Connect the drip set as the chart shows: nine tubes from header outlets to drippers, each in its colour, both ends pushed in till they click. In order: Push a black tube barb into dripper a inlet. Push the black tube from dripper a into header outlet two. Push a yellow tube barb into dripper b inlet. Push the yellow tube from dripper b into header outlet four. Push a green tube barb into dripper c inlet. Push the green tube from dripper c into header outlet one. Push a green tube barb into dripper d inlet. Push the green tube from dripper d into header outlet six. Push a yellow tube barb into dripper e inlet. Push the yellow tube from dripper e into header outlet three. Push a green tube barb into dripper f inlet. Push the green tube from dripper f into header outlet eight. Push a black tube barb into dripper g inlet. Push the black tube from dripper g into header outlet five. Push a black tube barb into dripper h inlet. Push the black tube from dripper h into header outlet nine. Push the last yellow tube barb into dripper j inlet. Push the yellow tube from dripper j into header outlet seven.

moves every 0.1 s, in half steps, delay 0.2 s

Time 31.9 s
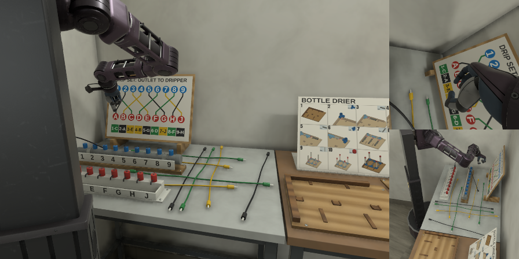C516 R413558520522597509463500593011t514523590i515556592m505536562r492534555l482533550e476505472

R496498498500500498500
hold
hold
hold
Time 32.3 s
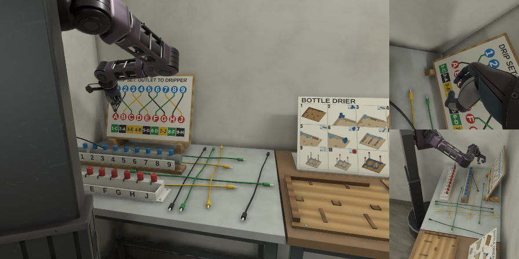C516 R413558520523597509463500593011t514523590i515556592m505536562r492534555l482533550e475505472

R498502498
R498510498e502510500
R498524498e502526500
R500538498e502540500
R500550498e502548498
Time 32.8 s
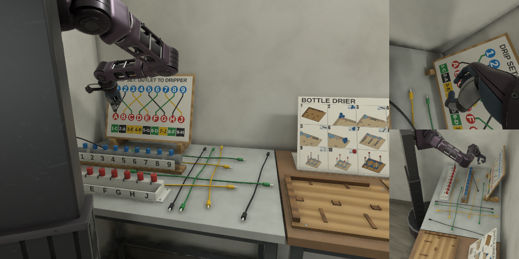C516 R413560520523597509463500593011t514523590i515556592m505536562r492534555l482533550e475508472

R498556498e500552498
R498552498e500550498
R498548498e500548498
R498542498e502542500
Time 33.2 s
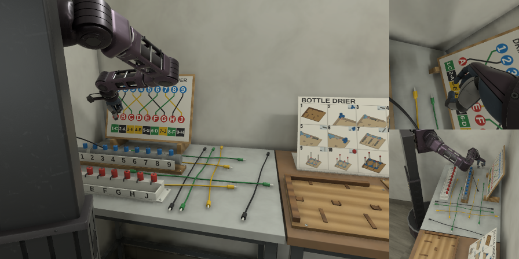C516 R413572520523597509463500593011t514523590i515556592m505536562r492534555l482533550e475518472

R498542498e502544500
R500542498e502544500
R500544498e502544498
R498540498e502540500
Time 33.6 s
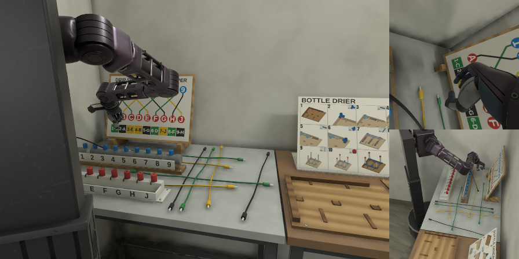C516 R413581520523597509463500593011t514523590i515556592m505536562r492534555l482533550e475528472

R498530498e502538502
R498516498e504524502
hold
hold
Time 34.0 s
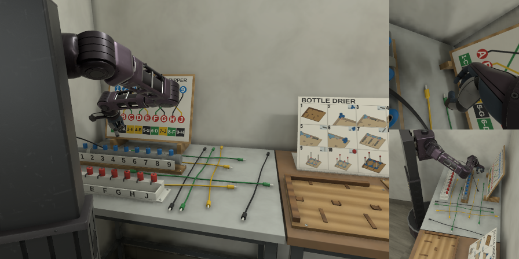C516 R413588520523597509463500593011t514523590i515556592m505536562r492534555l482533550e475535472

hold
hold
R539500490500508500500
R579500481500516500500
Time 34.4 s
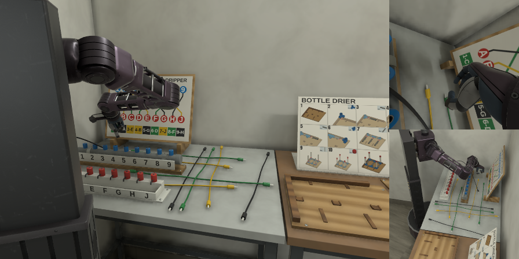C516 R413588520523597509463500593011t514523590i515556592m505536562r492534555l482533550e475535472

R603500476500518500500
R601500476500518500500
R597500476500518500500
R595502478500518500500
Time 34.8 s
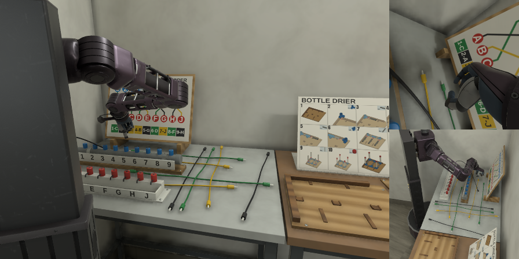C516 R429588517523597506473500596011t514523590i515556592m505536562r492534555l482533550e489532464

R587512481500518500500
R573526484500514500500
R549540487500510500500
R532548492500506498500
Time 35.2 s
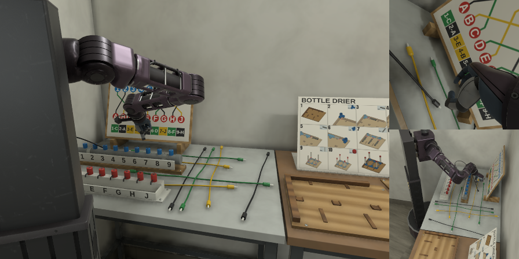C516 R450590512524597503486500599011t514523590i515556592m505536562r492534555l482533550e499527455

R514538495
R504524498e496504502
R498512500
R496506500
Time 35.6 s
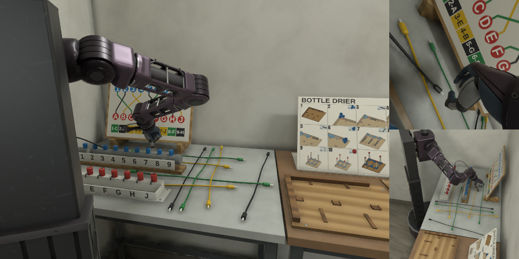C516 R455598511524597502489500599011t514523590i515556592m505536562r492534555l482533550e500528453

R498504498
hold
hold
hold
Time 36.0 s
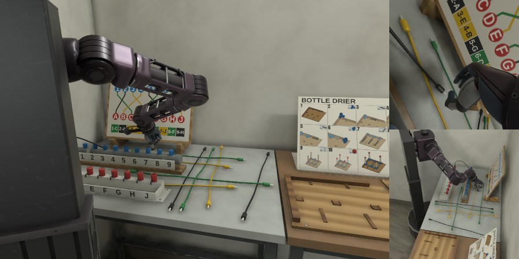C516 R454599511524597503489500599011t514523590i515556592m505536562r492534555l482533550e499529454

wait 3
R492524498499492510500
R486550499499484516500
R488550499499486512500
R494534498
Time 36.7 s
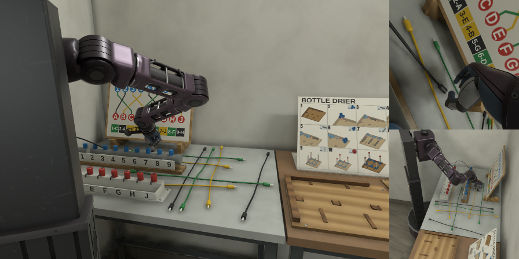C516 R453606511517598503482500598011t514523590i515556592m505536562r492534555l482533550e499530453

R498518498
R498510498
hold
hold
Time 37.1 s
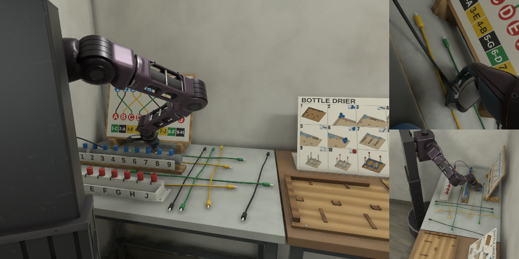C516 R452609511516599503481500598011t514523590i515556592m505536562r492534555l482533550e498532453

R500502500t500505501i500495500
hold
Rt500504500i500495500
Ri501495500
Rt501503500i501495500
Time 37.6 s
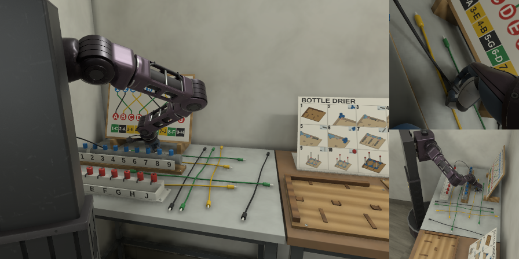C516 R452609511516599503481500598006t514526591i515552592m505536562r492534555l482533550e498532453

Rt501498500i501495500
Rt501502498i501497498
Rt501509496i501492495m500500498r500500498l500500498
Rt502514493i502488492m500500497
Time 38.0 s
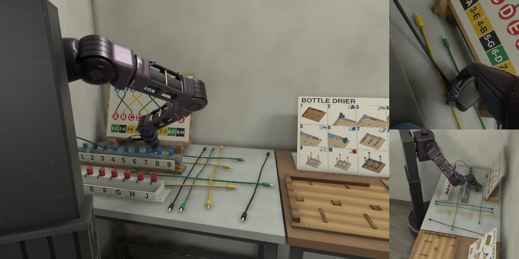C516 R452609511516599503481500598005t514525591i516548592m505536562r492534555l482533550e498532453

R498500498t502514494i502488493r500500497
Rt502514494m500500497l501500498
Ri502488493r500500498
Rm500500497r500500498l501500498
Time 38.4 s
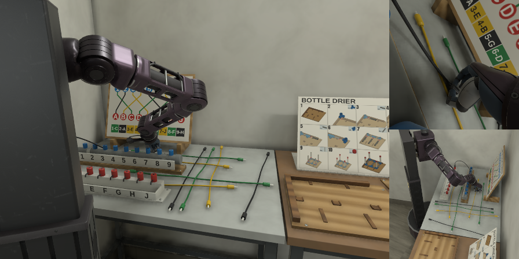C516 R453610511516599503481500598002t514527590i516547591m505536559r492534552l482533548e498532453

Rr500500498l500500498
hold
R496490500500500502500i502487492m500500498r500500498l500500498
R492470498498498504500
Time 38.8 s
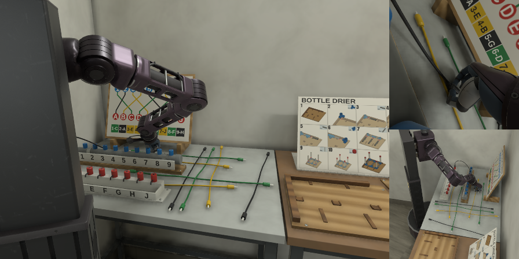C516 R452610511516599503481500598002t514527590i516547591m505536556r492533550l483533546e498532453

R486448497495496510500
R478430495489494519500m500501498r500501499l500501499
R468416494486492527500
R461410492484490531500
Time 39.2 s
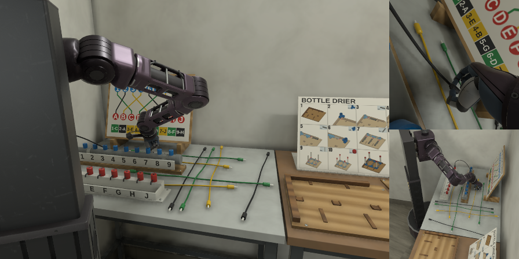C516 R450602511511599501479502598002t514527590i517546591m505536554r492533549l482533544e501527452

R459408490482488533500
R457406493482488535500t502514493r499501499l500501499
R457404493482488535500
R457406493482488535500
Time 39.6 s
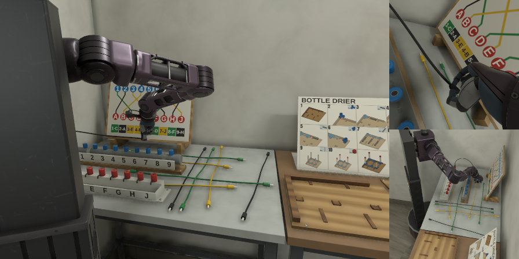C516 R442584509490599489471507595002t514527590i517546591m505537553r492534548l482534543e505518451

R457408491482488535500
R455412491480488535500
R453420491480488535500
R449432491482488535500e491496515
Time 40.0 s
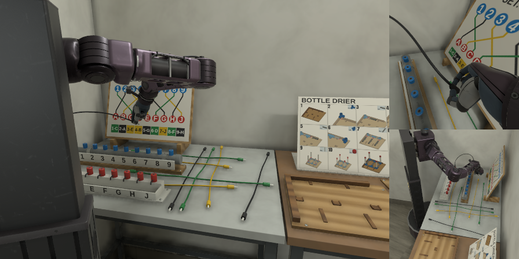C516 R432562506465590473460511591002t513528590i517547592m505537553r491535547l482535543e505514451

R445444489482488535500e489502517
R443452489480488535500e485506521
R443456489480490535500
R443458489482490535500
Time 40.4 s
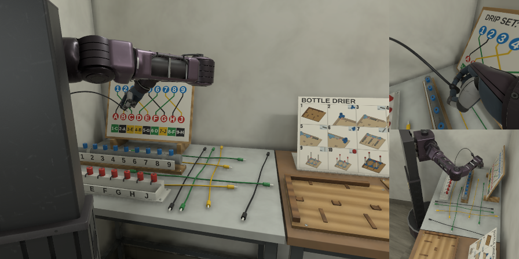C516 R422551504449577461450511586002t513528590i517547592m505537553r491535547l482535543e503514454

R443460487482488535500
R443464487482488535500
R445478487482490533500
R447504489484490531500
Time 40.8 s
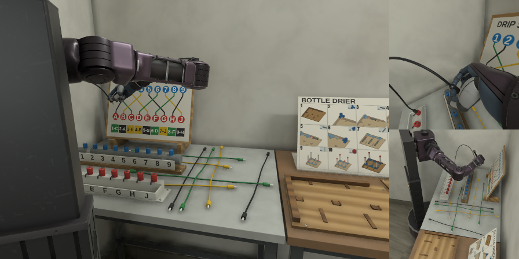C516 R410542502437556447441509580002t513528590i517547592m505537553r491535547l482535543e498519459

R451538489486490529500
R457572491486492527500
R461596490485492525500
R467604492489494521500
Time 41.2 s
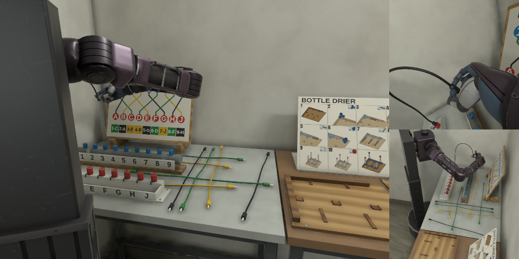C516 R400544499431535437434504575002t513528590i517547592m505537553r491535547l482535543e491530462

R476600493493496516500
R484592495497498510500t504513494r500501499
R492582494498498504500
R496568496
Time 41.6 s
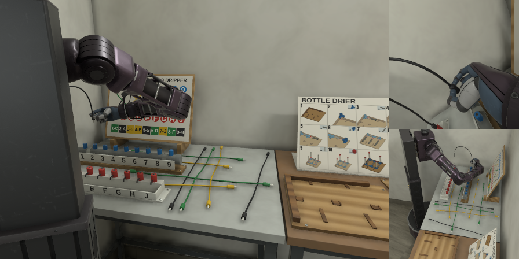C516 R394564498430520432430500572002t513528590i517547592m505537553r491535547l482535543e481546461

R498550498
R498530498
R498516498
R498510498
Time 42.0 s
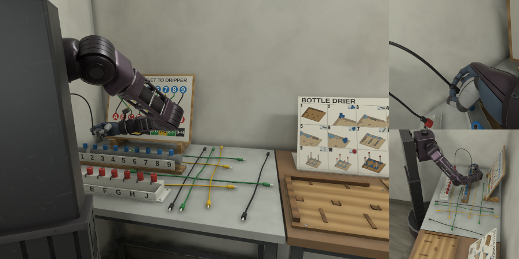C516 R394578498430519431430499571002t514528590i517547592m505537553r491536547l482535542e476552459

hold
hold
hold
R500500498
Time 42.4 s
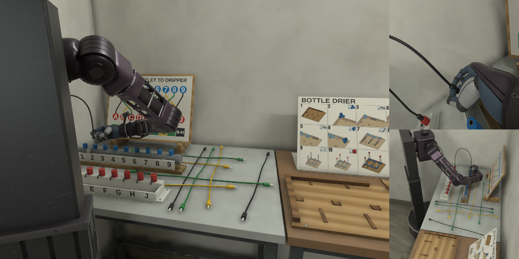C516 R393579498430519431430499571002t514528590i517547592m505537553r491536547l482535542e476552459

hold
hold
hold
R498502500496490494500
R496504500489480491500
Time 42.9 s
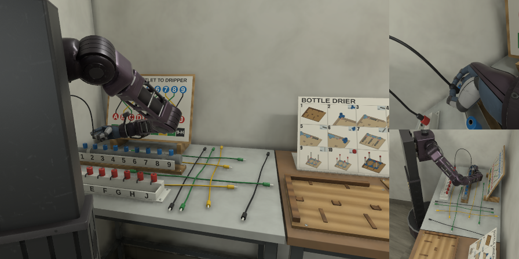C516 R394580498430519431429500571002t514528590i517547592m505537553r491536547l482535542e476552459

R496506500487476489500
R496508500489478491500
R498510500494486494500
R498512498
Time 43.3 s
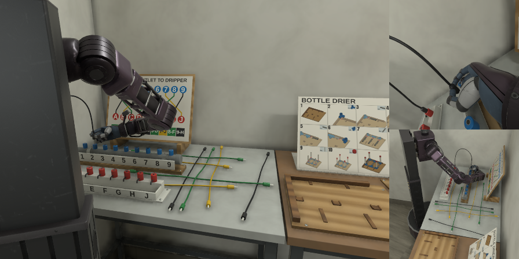C516 R394581498443517419420510559002t514528590i517547592m505537553r491536547l482535542e469551465

R498514496
R498514496
R500512498
R500510498
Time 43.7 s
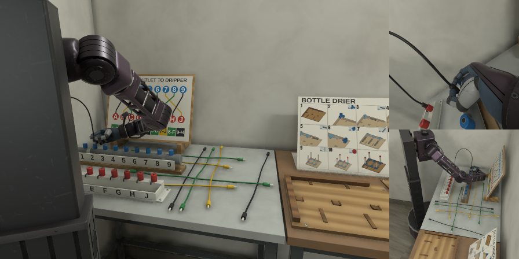C516 R394583498444517419419511558002t514527590i517547592m505537553r491536547l482535542e466551466

hold
R500506496
hold
hold
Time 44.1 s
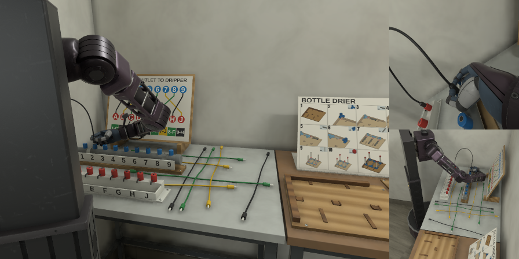C516 R394584498444517419419510558002t515527590i517547592m505537553r491536547l482535542e466552466

hold
hold
hold
hold
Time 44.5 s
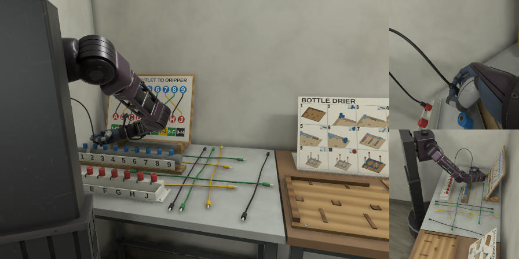C516 R394585498444517419419510558002t515527590i517547592m505537553r491536547l482535542e466552466

R504504498t503519490i503482486
R506506496t503520489i504481485
R506510496t503520489
R504512498500500498500
R504514498
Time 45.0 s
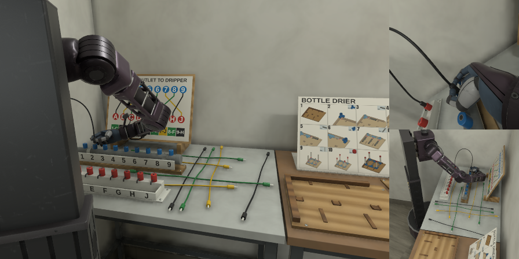C516 R394585497444517419419510558001t514528589i516547592m505537553r491536547l482535542e466552465

R504516498
R504518498
R502518498
R502514500
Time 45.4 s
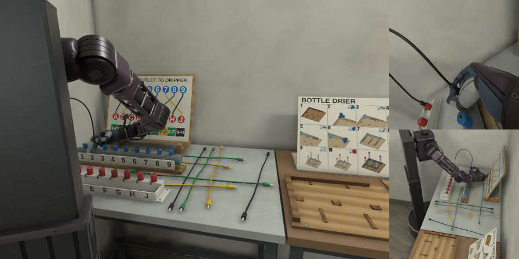C516 R394585497444517419419510558001t514528589i516547592m505537553r491536547l482535542e465552466

R502512500
hold
R502512500
hold
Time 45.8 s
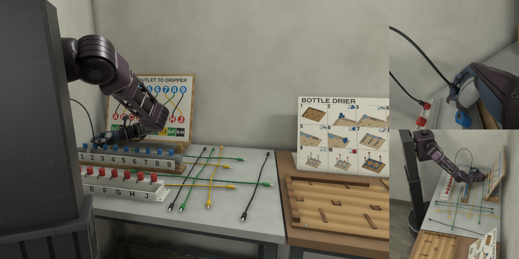C516 R394586497444517419419510558001t515528589i515547592m505537553r491536547l482535542e464553466

hold
hold
hold
hold
